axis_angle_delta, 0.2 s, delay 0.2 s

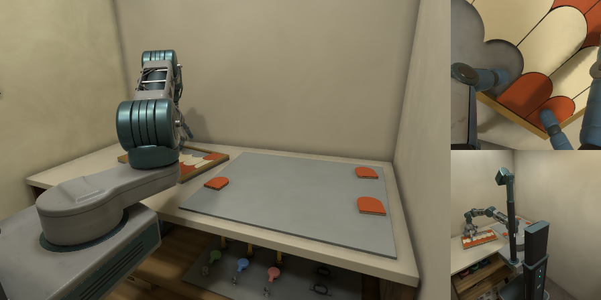R 666 248 34, 2 12 -99, 22 97 12, 66, tips 0 -43 157, 118 0 143, 0 42 157, -114 0 146. Base. Camera -219 -453 379, 84 42 -33, 43 -90 -5

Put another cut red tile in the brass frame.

position: -0.2 -0.2 1.5; rotation: -0.46 0.85 -0.24 0.3; gripper: 6.8; thumb: 0.0 -0.1 0.1; index: 0.5 0.0 -0.5; middle: 0.0 0.0 0.0; ring: -1.0 0.0 -0.8
base: 0.0 0.0 0.0
